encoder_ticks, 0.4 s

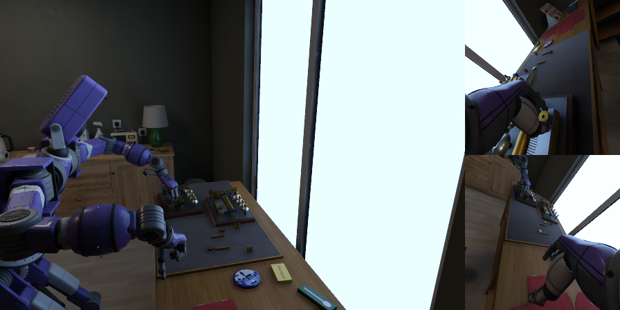R joints 116 82 -88 83 122 -71 -62, 471 -430 206, 0 0 -100, 54 84 0, 47, tips 15 4 124, 15 89 126, 7 43 74, -10 40 66. L joints 112 74 -105 95 113 -37 -45, 504 321 85, 3 0 -100, -65 76 -2, 18, tips 16 -31 124, 23 -64 125, 7 -63 125, -10 -42 56. Torso joints 418. Base. Camera 456 -1191 748, 25 93 -27, 97 -26 0
3363,2985,1046,2989,3433,1241,1338,47,15,4,124,15,89,126,7,43,74,-10,40,66,3318,2886,848,3126,3333,1627,1541,18,16,-31,124,23,-64,125,7,-63,125,-10,-42,56,418,0,0,2048

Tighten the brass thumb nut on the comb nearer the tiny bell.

3363,2985,1046,2988,3434,1241,1337,47,15,5,124,15,90,126,7,43,74,-10,40,66,3252,2731,961,2855,3508,1235,959,3,15,-45,120,22,-58,123,6,-57,122,-10,-43,55,418,0,0,2048
